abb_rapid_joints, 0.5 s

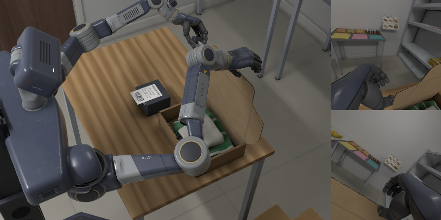R joints 19 104 -73 67 49 -71 53, 705 -78 388, 42 0 -91, 91 -3 42, 34, tips 15 22 124, 21 71 125, 4 72 125, -12 72 122, -28 74 109. L joints 36 87 -63 40 106 -65 10, 714 221 281, -2 -70 -71, -100 3 0, 31, tips 15 -24 125, 21 -70 125, 4 -70 125, -12 -70 121, -27 -72 109. Torso joints 557. Base. Camera -40 -885 1380, 32 58 -75, 88 -48 0
T_ROB_R: MoveAbsJ [18.8,104.2,-72.9,66.7,49.0,-70.6,52.5], vmax, fine, tool0;
T_ROB_R: g_MoveTo 34.2;
T_ROB_R: Set_thumb [14.7,22.4,124.1];
T_ROB_R: Set_index [20.8,71.4,124.9];
T_ROB_R: Set_middle [4.0,71.8,125.5];
T_ROB_R: Set_ring [-12.4,71.8,121.5];
T_ROB_R: Set_little [-27.9,74.0,109.0];
T_ROB_L: MoveAbsJ [35.7,87.4,-62.8,39.8,106.3,-64.7,10.5], vmax, fine, tool0;
T_ROB_L: g_MoveTo 30.5;
T_ROB_L: Set_thumb [15.2,-24.2,124.5];
T_ROB_L: Set_index [21.1,-69.7,125.4];
T_ROB_L: Set_middle [4.0,-69.7,125.3];
T_ROB_L: Set_ring [-12.3,-69.9,121.2];
T_ROB_L: Set_little [-27.4,-72.0,109.5];
Set_torso [556.7];
Set_base [0.0,0.0,0.0];

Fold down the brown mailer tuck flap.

T_ROB_R: MoveAbsJ [19.4,101.3,-74.3,69.9,45.9,-69.6,55.2], vmax, fine, tool0;
T_ROB_R: g_MoveTo 34.3;
T_ROB_R: Set_thumb [14.8,22.2,124.1];
T_ROB_R: Set_index [20.8,70.6,124.9];
T_ROB_R: Set_middle [4.1,71.1,125.4];
T_ROB_R: Set_little [-27.9,73.5,109.0];
T_ROB_L: Set_thumb [15.2,-23.8,124.3];
T_ROB_L: Set_index [21.2,-69.8,125.1];
T_ROB_L: Set_middle [4.1,-70.3,125.3];
T_ROB_L: Set_little [-27.4,-72.1,109.1];
Set_base [0.0,0.2,0.0];
